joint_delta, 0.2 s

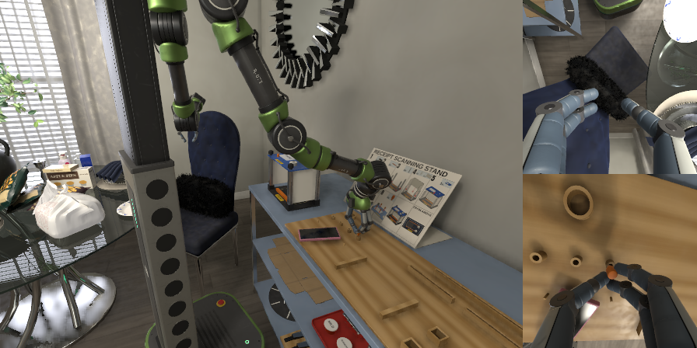R joints 27 20 51 30 -88 58, 504 -388 53, 0 -11 -99, -1 -99 11, 0, tips 0 -9 145, 12 14 147, -12 2 144. L joints 59 12 95 -42 -109 -94, 248 638 254, 0 0 -100, -93 37 0, 32, tips 0 25 145, 12 -25 146, -12 -25 147. Torso joints 831. Base. Camera -256 -867 582, 53 77 -34, 82 -57 -2

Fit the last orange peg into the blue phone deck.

R464439688511408594500t500508496i500488495m500499499 L500500500500500500501t500500500i500500500m500499500 B500500500
